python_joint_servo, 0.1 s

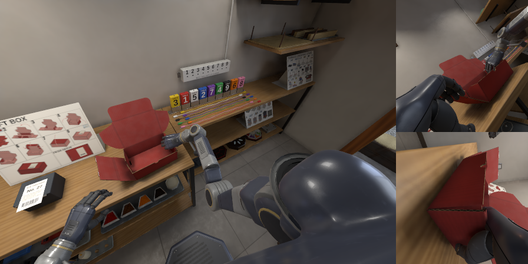R joints -7 31 20 63 44 -72 -125, 621 -113 846, 65 12 -75, -6 99 10, 6, tips 12 35 124, 21 55 124, 4 57 125, -12 59 121, -28 60 109. L joints 22 -14 16 105 85 -75 -86, 405 205 910, 57 -43 -70, -56 43 -71, 56, tips 14 -11 124, 21 -82 126, 4 -82 126, -12 -83 122, -27 -85 110. Torso joints 613. Base. Head -28 46. Camera 96 -37 1476, 62 -32 -72, -47 -88 0
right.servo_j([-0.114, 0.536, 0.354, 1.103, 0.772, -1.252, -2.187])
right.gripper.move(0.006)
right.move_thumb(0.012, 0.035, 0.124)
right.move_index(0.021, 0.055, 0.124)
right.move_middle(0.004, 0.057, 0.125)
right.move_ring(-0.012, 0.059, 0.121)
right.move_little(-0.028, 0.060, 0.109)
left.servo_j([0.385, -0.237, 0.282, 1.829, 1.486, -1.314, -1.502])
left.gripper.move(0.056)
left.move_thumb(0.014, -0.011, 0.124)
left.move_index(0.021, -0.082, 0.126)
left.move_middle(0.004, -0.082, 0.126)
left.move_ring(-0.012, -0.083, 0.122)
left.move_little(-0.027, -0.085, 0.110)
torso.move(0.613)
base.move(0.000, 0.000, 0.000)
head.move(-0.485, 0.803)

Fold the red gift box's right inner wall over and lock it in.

right.servo_j([-0.114, 0.524, 0.362, 1.031, 0.812, -1.204, -2.284])
right.gripper.move(0.000)
right.move_thumb(0.016, 0.046, 0.121)
right.move_index(0.020, 0.054, 0.124)
right.move_middle(0.004, 0.056, 0.124)
right.move_ring(-0.012, 0.058, 0.121)
left.servo_j([0.383, -0.230, 0.280, 1.826, 1.479, -1.311, -1.494])
torso.move(0.611)
